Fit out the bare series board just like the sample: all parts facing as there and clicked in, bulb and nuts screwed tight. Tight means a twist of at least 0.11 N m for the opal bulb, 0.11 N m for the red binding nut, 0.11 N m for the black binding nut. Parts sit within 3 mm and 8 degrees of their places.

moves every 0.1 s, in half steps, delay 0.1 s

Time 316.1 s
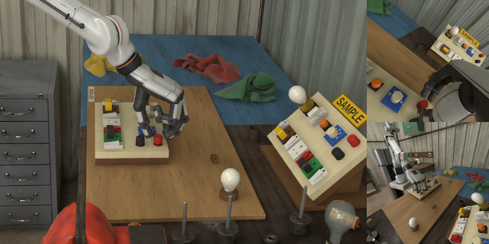C525 R495671601499600499598501522026t522543677i534590678m509590678r486557594l469556585e369568604

R500498500502456500500
R500498498504446500500
R500498498504438500500
R500500498502432502500
R498502498502422502500
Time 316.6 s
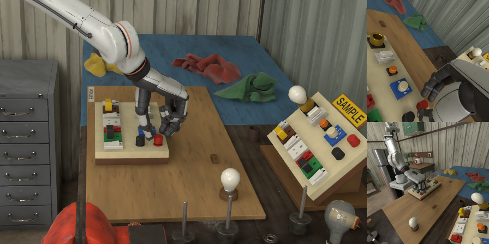C525 R495671601500600499577500564026t522543677i534590678m509590678r486557594l469556585e379570600

R498506500502412502500
R498510498502406504500
R498514498502404504500
R500512498502434504500
hold
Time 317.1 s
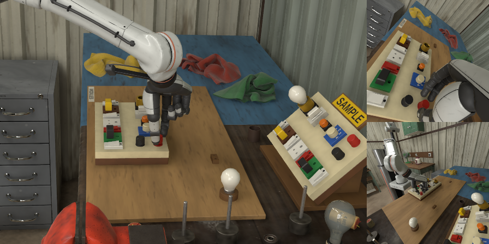C525 R495673600502600499504501600026t522543677i534590678m509590678r486557594l469556585e401581594

R498500502500496504500
hold
R498498500t500502500i500499500m500499500
R498498500t500505500i500496500m500495500
R500498500
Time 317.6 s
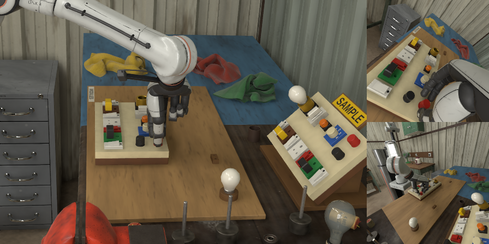C525 R495674601500600500492500600025t522543677i534590678m509590678r486557594l469556585e405585593

Rt500505500i500496500m500495500
Rt499499500i500496500m500495500
Ri500496500m500495500
Ri500495500m500495500
R500498500500516500500i500495500m500501500
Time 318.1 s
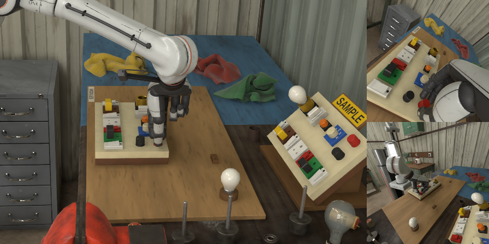C525 R495674601500600500493500600016t521545677i534583678m509582678r486557594l469556585e406585593

R500498500500536500500i500495500m500501500
R498496498500562500500t500505499i500499499m500498499
R498496498500586498500t501512497i499497498m500493498r500501497l501500498
R498496500500594496500t502518495i498494497m500491496r500500496l501501496
R496496500500590496500t502519494i498491497m499491496r500500496
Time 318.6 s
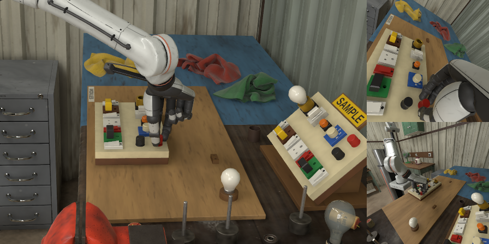C525 R495674601498600500536501593012t521547677i534580678m509581678r486557593l470556584e395578595

R496496500498582496500t502519494m499491496r500500496l501501496
R498496500498570496500r500500496l501501497
R498496500498558496500r500501496l501501497
R498496500498552498500r500501496l500501497
R498496500498550498500
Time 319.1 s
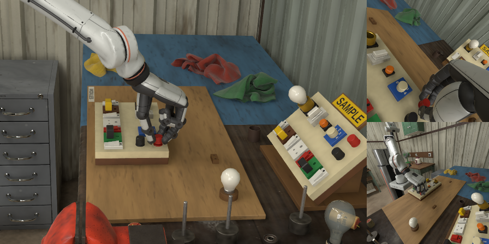C525 R495674600498600501589501546010t521548676i534579678m508580678r486557586l470557578e376569601

R498496500498544498500r499501496l500501497
R498496500498538498500
R498496500498534498500t502517495r499501497l500501497
R498496500498534500500
R498496500498534500500r500502498
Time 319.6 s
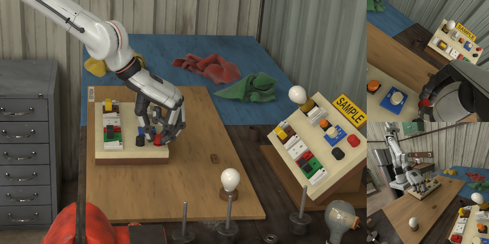C525 R495674600500600501600500507010t521548676i534579678m508580678r486558581l469559574e369568605

R498496500498534500500
R498496502498534500500
R498496502498536500500
R498496500498536500500
R498496500498536500500
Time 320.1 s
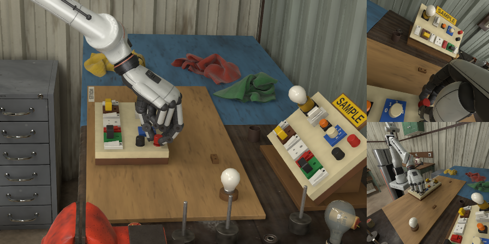C525 R495674600500600501597500474010t521549676i534579678m508580678r486560580l469560573e367567606

R498496500498536502500
R498496500498542502500
R500496500498558502500
R500498500498572500500
R500498500498584500500
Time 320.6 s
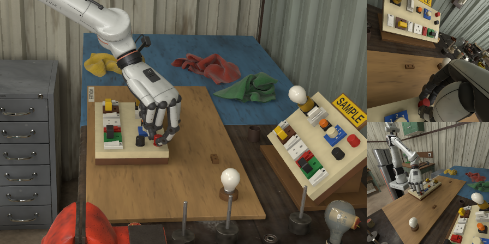C525 R495674601500600501578501438010t522549676i534579678m508580678r486560580l469560573e371568609

R498496500498590502500
R498498502500594504500
R500498500500596504500
R500496500500598504500t500517495m500491496r499501499
R498498500500598502500
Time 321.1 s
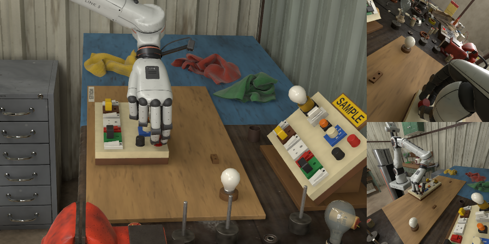C525 R495674601501600500504500400010t522548676i534579678m508580678r486560580l469559573e392576615

R498498500500590502500
R498498500502554502500
R498498500502518502500
hold
Rt500512497i498495498m500493497
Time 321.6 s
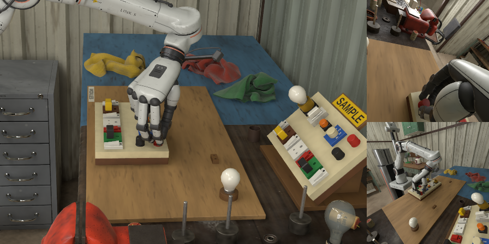C525 R495674601501600499446500416010t521548676i534579678m509580678r485561579l469560572e409586616

hold
hold
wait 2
R496496502t500508498i499496499m500495498
R496496502500498500500t500502499i500499499m500498499
R498498502500494500500t500499500i500501500m500501500l500500501
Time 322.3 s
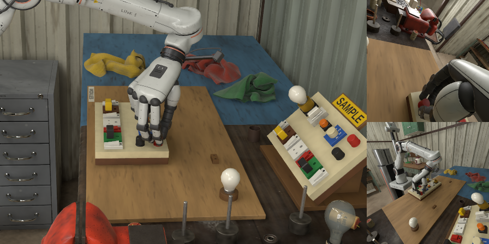C525 R495674601501600500446500416011t521548677i534580678m509580678r485561579l469560572e409587616

R498496500502490500500t499499500i500501500m500501500l500500501
R496494500502482500500t499498500i499502500m500502500l501500500
R496490500500472500500t500497500i499502500m500502500l501500500
R498486500498442500500t500494500i500507500m500509500r500499502l501499502
R500484498500414500500t500496500i500508500r500498506l501498505
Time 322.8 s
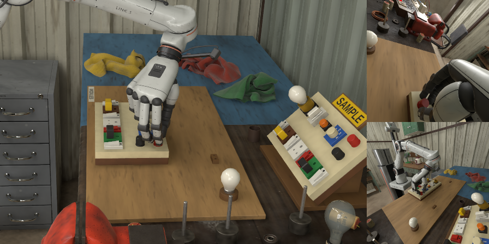C525 R495674601500600500458500409017t521545677i534584678m509583678r485561579l469560573e405584616

R498486500500404498500t500499500i500506500m500505500r500498505l501497507
R498492500500402498500i500502500r500498508l500499505
R496496502500402498500r500499506l500500504
R496496500500404496500i500499500r500499506l501500502
R496494500502414496500l501500502
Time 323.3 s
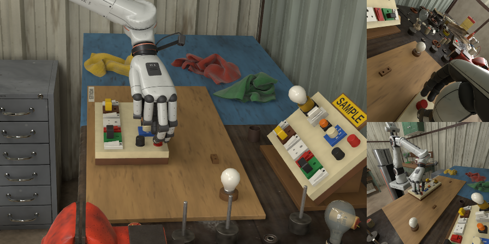C525 R495672601498600500544501410027t521542677i534591678m509590678r485557589l469557580e381571612

R498494500502430496500r500500503l501500502
R498496498502440496500l500499502
R498498498502446498500
R498496498502452498500l501499501
R500496498502460498500
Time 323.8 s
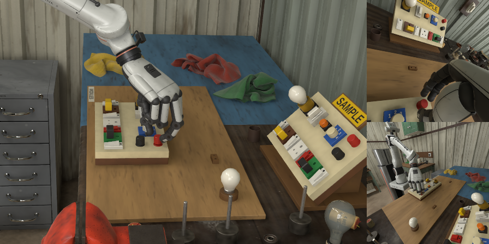C525 R494672601499600500590501457027t521542677i534590678m509590678r486557593l469556584e368567607

R500498498502462498500
R498500498502464498500
R498498496502466498500
R498498498502466498500
R500498498502464500500
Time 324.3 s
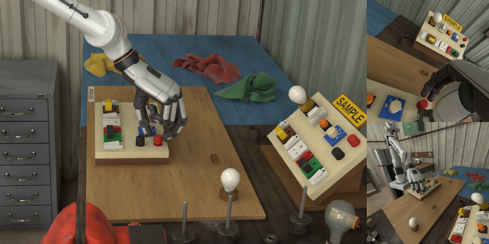C525 R494671601499600500600501492027t521542677i534590678m509590678r486557594l470556584e366567606

R500500498502462500500
R500500500502462500500
R500498500502462500500
R500498500502462500500
R500498500502456500500
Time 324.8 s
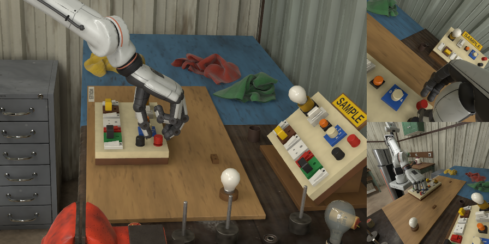C525 R495671600499600499596501528027t521542677i534590678m509590678r486557594l470556584e370568604

R500500498502446500500
R500500498502440500500
R500500500502434502500
R500502500502424502500
R500506500502412502500
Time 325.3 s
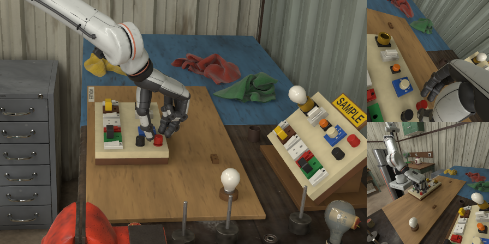C525 R495671600500600499570501572027t521542677i534590678m509590678r486557594l470556584e381571599

R500510498502406504500
R500514498502402504500
R500514500502426504500
R500508502502468506500
R498500500
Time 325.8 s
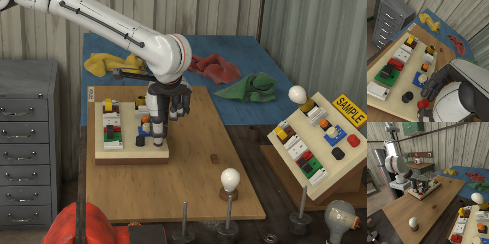C525 R495674600502600499495501600027t521542677i534590678m509590678r486557594l470556584e404583593

hold
hold
hold
Rt500504500i500496500m500496500
Rt500506500i500495500m500494500
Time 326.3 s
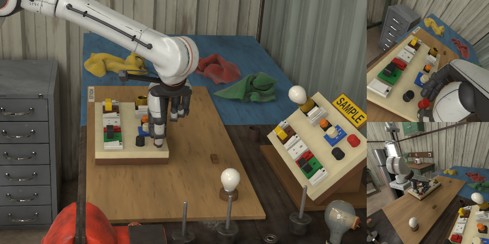C525 R495674600499600500493500600027t521542677i534590678m509590678r486557594l470556584e406585593

Rt500506500i500495500m500494500
Rt500506500i500495500m500494500
Rt500500499i500495500m500494500
Ri500494500m500498499
Rt501507498i499498499m500497498
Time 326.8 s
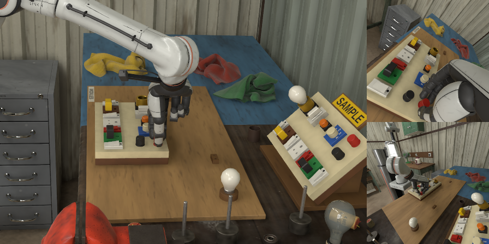C525 R495674600499600500493500600014t521547677i534583678m509582679r486557594l470556584e406585593

R498498500t502516497i499497498m499495497r500500497l500500498
Rt502521494i498494497m499492496r500500496l501500496
Rt501516496i499494498m499493497r500500496l501501496
R498496504500504498500t501517495i499493498m500492497r500500496l501501496
R498496504500522498500t501518494i499492497m500491496r500501496l501501497
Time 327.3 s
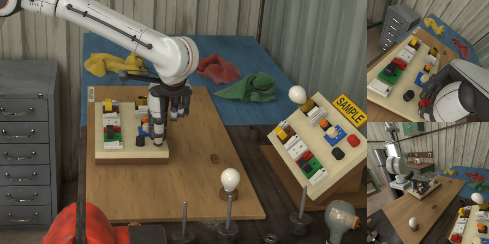C525 R495674600499600500493500600011t521549677i534582678m509582678r486557590l470556581e406585593

R498496502500544500500t501520493i498492497r500501496l500501497
R498496502500570500500r500501496l500501497
R498496502500590498500t501520494m499491496r500501496l500501497
R498496502500594496500r500501496l500501497
R498496502500588496500
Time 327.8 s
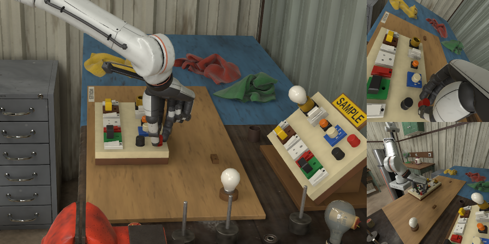C525 R495674600498600500542501591010t522549677i534581678m509581678r486558584l469558575e393577595

R498496502500578496500r500502497l500501498
R498496502498564496500
R498496502498556496500
R498498502498552498500r499502499
R498498502498548498500
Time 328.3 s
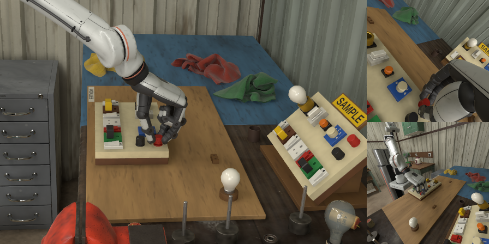C525 R495674600499600501590501544010t522549677i534581678m509581678r486560580l469559572e375569602

R500496502498542498500
R500496502498538498500
R498498502498534498500
R498498500498534498500
R500498502498534500500
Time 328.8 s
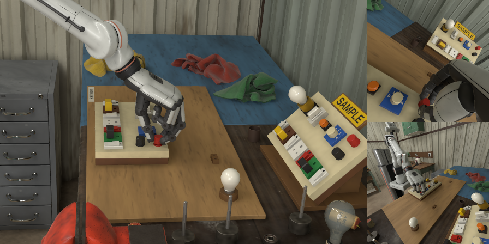C525 R495674600499600501600501506010t522550677i534581678m508581678r486561579l469559572e369567605

R500498502498534500500t500519493
R500498500498536500500
R500498502498536500500
R500498500498536500500
R500498500500536500500
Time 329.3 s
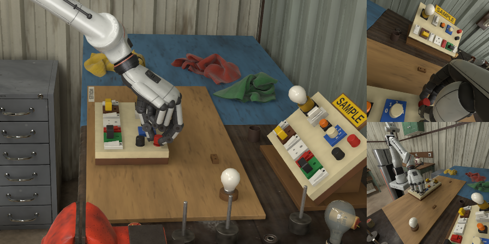C525 R495674601500600501596501473010t521550676i534581678m508581678r486561579l469559572e367567607

R500498500500536500500
R498498500498548502500
R498498500498566502500
R500498500498580500500t499519494
R500498500498588500500
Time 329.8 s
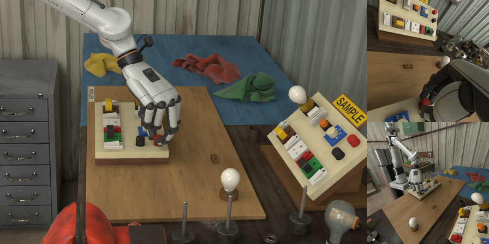C525 R495674601500600501575501434010t521550676i534581678m508581678r486561579l469559572e372568609

R500498500498594502500
R500498498500598504500
R498498500500598504500
R498498500500600504500
R498498500500600502500
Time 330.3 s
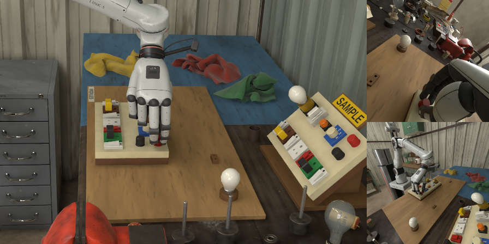C525 R495674601502600500495500400010t520549676i534581678m508581678r486561579l469559572e394577615

R498500500502576502500
R496500500502532502500
R496498500
R496498502502500502500
hold
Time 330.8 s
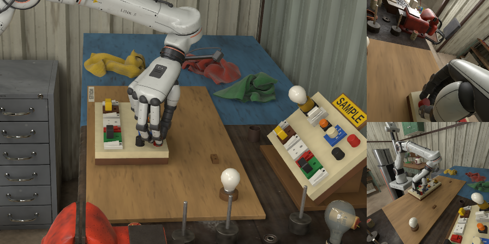C525 R495674601501600499446500416010t520550676i534581678m508581678r486561579l469559572e409586616

Rt500518494
Rt500509498i499496499m500496499
R496498500500498500500t500499500i500501500m500501500
R496498500500496500500
R496498500502492500500t500499500i500502500m500502500
R498496500502486500500t500499500i500502500m500502500
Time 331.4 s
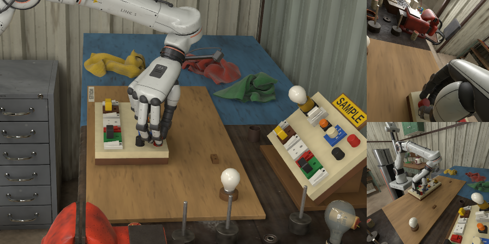C525 R495674601501600499447500415013t521548677i534582678m508582678r486561579l469559572e409586616

R498492500500478500500t500497500i500503500m500503500
R498486500500452500500t500494500i500507500m500507500r500500504l500500503
R496482500500420500500t500496500i500506500r500496508l501497507
R496484502500404500500i500503500r500498505l500498504
R496492500500402498500t501500500r500498507l501498506
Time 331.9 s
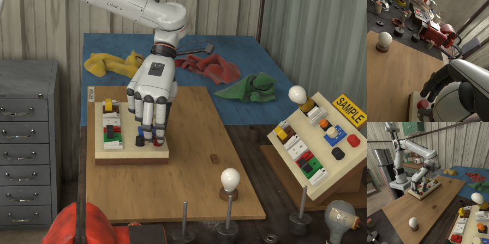C525 R495672601500600501483500401026t521542677i534590678m509590678r486560584l469558576e398579616

R498498500500402498500r500499507l501499506
R498496500500402496500l501499505
R498496500500408496500
R496496500502426496500r500500501l501500501
R496498500502438498500r500500501
